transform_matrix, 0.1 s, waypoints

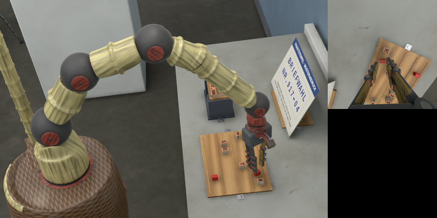R 657 -191 60, 0 0 -100, -100 -6 0, 26. Camera 6 -1232 1385, 24 73 -64, 90 -41 -13
matrix: 0.058 -0.998 0.000 0.657 -0.998 -0.058 0.005 -0.191 -0.005 0.000 -1.000 0.060; gripper: 0.026

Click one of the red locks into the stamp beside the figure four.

matrix: 0.055 -0.999 0.001 0.657 -0.999 -0.055 0.002 -0.191 -0.002 -0.001 -1.000 0.060
